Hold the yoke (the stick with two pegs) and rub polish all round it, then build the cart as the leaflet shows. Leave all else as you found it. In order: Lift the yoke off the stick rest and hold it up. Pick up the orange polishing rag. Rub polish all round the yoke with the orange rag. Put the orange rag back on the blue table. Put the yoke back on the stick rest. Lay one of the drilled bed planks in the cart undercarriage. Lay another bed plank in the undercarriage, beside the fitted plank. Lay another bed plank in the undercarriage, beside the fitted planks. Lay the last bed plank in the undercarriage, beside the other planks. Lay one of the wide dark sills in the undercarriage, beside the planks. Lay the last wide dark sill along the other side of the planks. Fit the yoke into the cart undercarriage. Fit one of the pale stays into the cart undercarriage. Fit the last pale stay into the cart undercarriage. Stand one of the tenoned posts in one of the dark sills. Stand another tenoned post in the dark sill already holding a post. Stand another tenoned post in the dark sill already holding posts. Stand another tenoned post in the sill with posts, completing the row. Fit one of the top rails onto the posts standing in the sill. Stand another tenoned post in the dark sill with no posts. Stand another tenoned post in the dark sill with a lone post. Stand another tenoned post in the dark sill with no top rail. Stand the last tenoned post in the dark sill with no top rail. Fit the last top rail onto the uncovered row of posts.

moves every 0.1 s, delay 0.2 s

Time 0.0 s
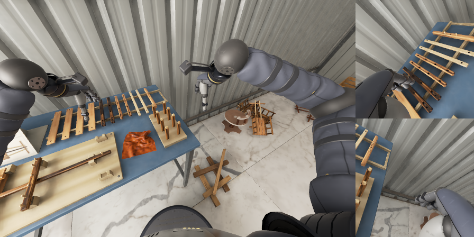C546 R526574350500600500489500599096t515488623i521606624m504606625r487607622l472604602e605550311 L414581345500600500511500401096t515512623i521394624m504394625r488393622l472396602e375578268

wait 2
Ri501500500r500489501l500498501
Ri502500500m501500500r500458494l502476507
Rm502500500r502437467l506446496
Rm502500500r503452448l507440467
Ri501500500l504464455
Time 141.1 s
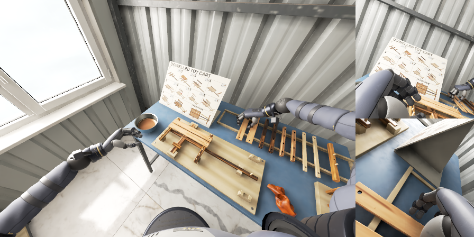C546 R604639370500600500418500557040t515519624i524574625m506574625r490540566l478539559e626557288 L458611326595532504491538408020t515471624i521436626m504436625r488435622l472433610e379602230

Rt500504500i500496500m500495500
Rt500503500i500496500m500495500
Rt500503500i500496500m500495500
Rt500500501i500496501m500499500
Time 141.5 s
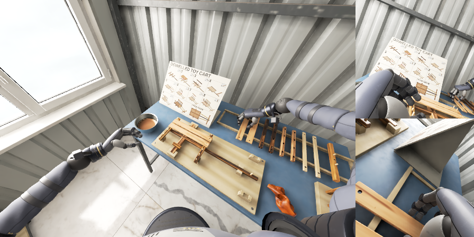C546 R604639370500600500418500557030t515523624i524569625m506568626r490540566l478539559e626557288 L458611326595532504491538408020t515471624i521436626m504436625r488435622l472433610e379602230

Rt500498500i500496500
Rt500504499i499500499m500497499
Rt501510498i499499499m500495498r500500498l501500499
Rt501514497i499497499m500494498r500500497l501500497
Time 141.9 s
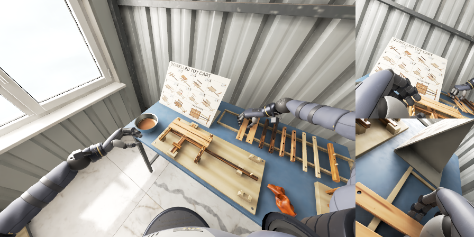C546 R604639370500600500418500557030t515522624i524566625m506567625r490540566l478539559e626557288 L458611326595532504491538408020t515471624i521436626m504436625r488435622l472433610e379602230

R500498500i500495499m500494498r500500497
R500489500500501500500i500494499m500493498r500500497l501500497
R499477500500502500500r500500497
R497463500501507500500r500500497l500500498
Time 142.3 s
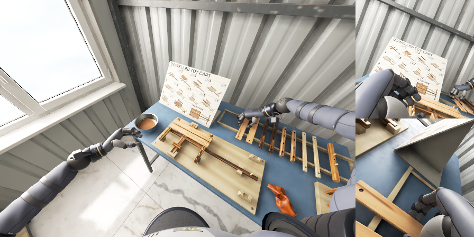C546 R604637370500600500418500558027t515525624i524567625m506567625r490540562l479539556e627556287 L458611326595532504491538408020t515471624i521436626m504436625r488435622l472433610e379602230

R494453499502512501500
R488449499503515501500r500501497l500500498e511480477
R481451499503517500500
R472457499503518500500
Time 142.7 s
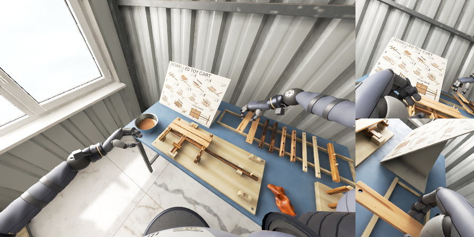C546 R600616370500600503431497572027t515525624i524567625m507566625r490540558l479539553e631549279 L458611326595532504491538408020t515471624i521436626m504436625r488435622l472433610e379602230

R465465498502519501500r499501498l500501499
R458473498503519501500e500495499
R455481497503519501500
R453490495503519501500r500502499l500501499
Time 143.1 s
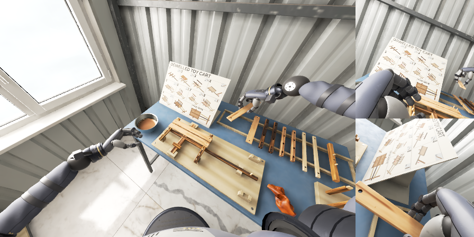C546 R587602370501600507450494587027t515525624i524567625m507566625r490541557l479540552e633545275 L458611326595532504491538408020t515471624i521436626m504436625r488435622l472433610e379602230

R453496494503519501500
R453502493503519501500
R453505492503519501500
R453508491503519501500e475490537
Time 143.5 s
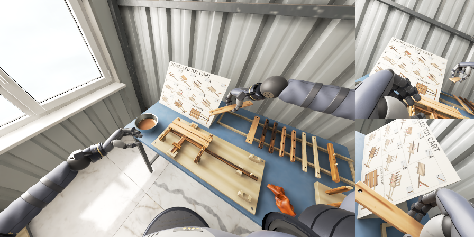C546 R566600367502599511476489597027t515525624i524567625m507566625r490543556l478541551e629542283 L458611326595532504491538408020t515471624i521436626m504436625r488435622l472433610e379602230

R454511489503519501500e468490541
R455514487503519501500e461496544
R456516485503519501500e456501544
R457519483503518501500e448505543
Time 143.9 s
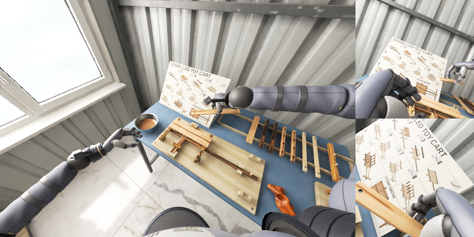C546 R546605362505599515504485599027t515525624i524567625m507566625r490543556l478541551e615539300 L458611326595532504491538408020t515471624i521436626m504436625r488435622l472433610e379602230

R457521482503518500500
R458522479503519500500e437515537
R459524476503519501500e434516530
R462525472503518501500e438520523
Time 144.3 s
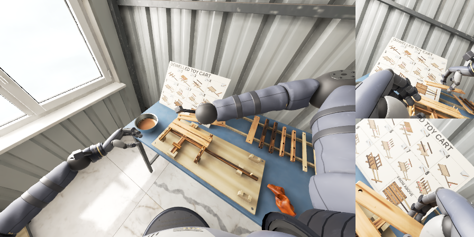C546 R528614355509598518532480593027t515525624i524567625m507566625r490543556l478541551e591543318 L458611326595532504491538408020t515471624i521436626m504436625r488435622l472433610e379602230

R467524471503516500500e443525516
R474520475502513500500e452521510
R481517480501509500500e465517504
R490509489e481510501
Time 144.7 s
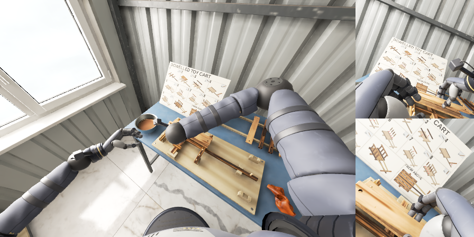C546 R512625342513597520554476581027t515525624i524567625m507566625r490543556l478541551e566552326 L458612326595532504491538408020t515471624i521436626m504436625r488435622l472433610e379602230

R497502497500501500500
hold
hold
R501502500499499500500
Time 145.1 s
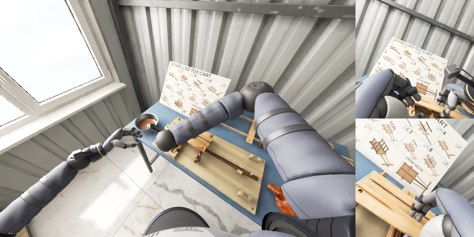C546 R511626340514597520556476579027t515525624i524567625m507566625r490543556l478541551e561554326 L458611326595532504491538408020t515471624i521436626m504436625r488435622l472433610e379602230

R502503500
R502502500
R501502500
R500504500
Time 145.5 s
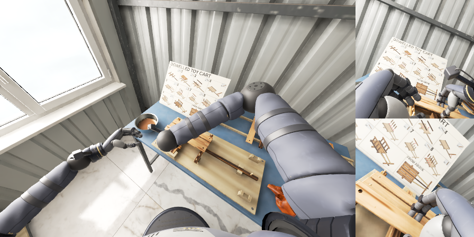C546 R511627340514597519555476580027t515525624i524567625m507566625r490543556l478541551e562555326 L458611326595532504491538408020t515471624i521436626m504436625r488435622l472433610e379602230

R500505500
R500504500
R499501499
hold
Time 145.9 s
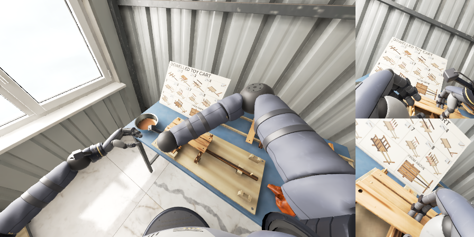C546 R511629340514597519555476580027t515525624i524567625m507566625r490543556l478541551e562556326 L458611326595532504491538408020t515471624i521436626m504436625r488435622l472433610e379602230

Rt500508498i499496499m499495498
Rt500503500i500499500m500498500
Rt500499500i500501500m500501500
Rt500498500i500502500m500502500
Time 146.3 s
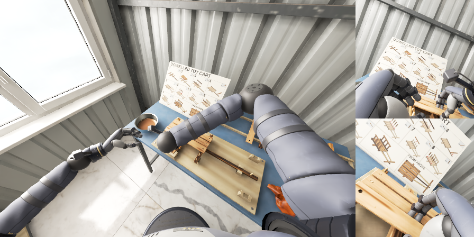C546 R511629340514597519555476580029t515524624i524567626m506567626r490543556l478541551e562556326 L458611326595532504491538408020t515471624i521436626m504436625r488435622l472433610e379602230

Rt500497500i500503500m500503500
Rt500496500i500504500m500504500
Rt500497500i500505500m500506500r500498504l500500503
Rt500499500m500507500r500499504l500499503
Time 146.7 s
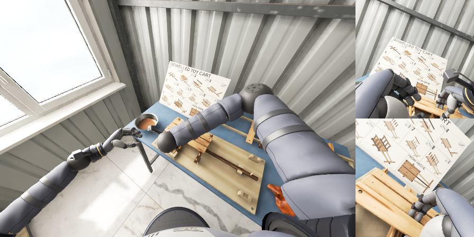C546 R511629340514597519555476580036t515520624i524571626m506571626r490543556l478541551e562556326 L458611326595532504491538408020t515471624i521436626m504436625r488435622l472433610e379602230

Rm500503500r500498507l501498506
hold
R500499500m500499500r500500503l500500503
R501492500r500500502l500500502
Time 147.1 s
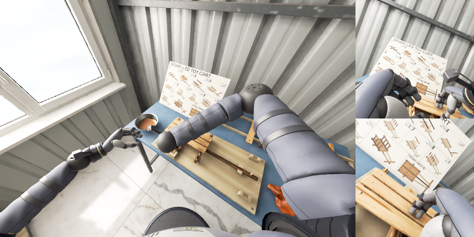C546 R511629340514597519555476580040t515520624i524574625m506575626r490540563l479539557e561556326 L458611326595532504491538408020t515471624i521436626m504436625r488435622l472433610e379602230

R501485500r500500502e500482500 Le500500499
R500480500e497473500
R499480500r500500501e498477499
R500488500
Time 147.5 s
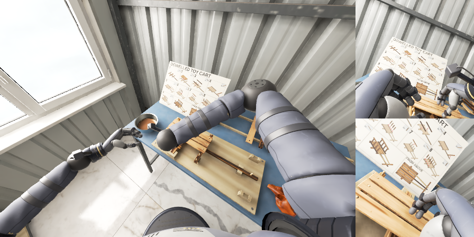C546 R511622340514597519555476580040t515520624i524574625m506574626r490540565l478539559e561549326 L458611326595532504491538408020t515471624i521436626m504436625r488435622l472433610e379602230

R501496500
hold
R500500500
R502498500500499500500
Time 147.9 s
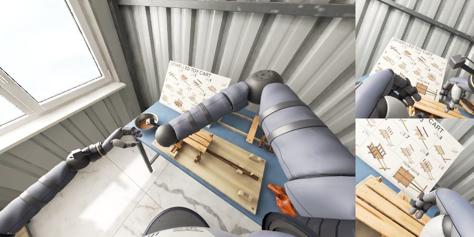C546 R511619340514597519555477580040t515520624i524574625m506574626r490540566l478539559e561546326 L458610326595532504491538408020t515471624i521436626m504436625r488435622l472433610e378602230

R514489503499494500500
R529480507498490500500
R542477510498487500500e559472485
R548478511497484500500e568472476
